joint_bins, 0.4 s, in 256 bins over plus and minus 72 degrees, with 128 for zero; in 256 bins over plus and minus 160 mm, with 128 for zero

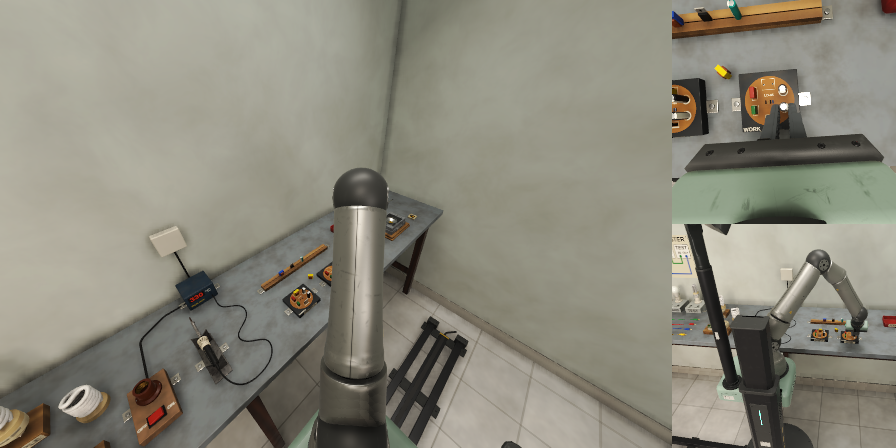R joints 50 36 -8 113 68 31 -116, 410 -393 850, 50 0 -87, 0 -100 0, 12. Torso joints 495. Base. Camera -8 86 1522, 56 -59 -58, -73 -68 0

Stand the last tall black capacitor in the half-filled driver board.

129 130 129 128 130 127 125 0 128 128 128 128
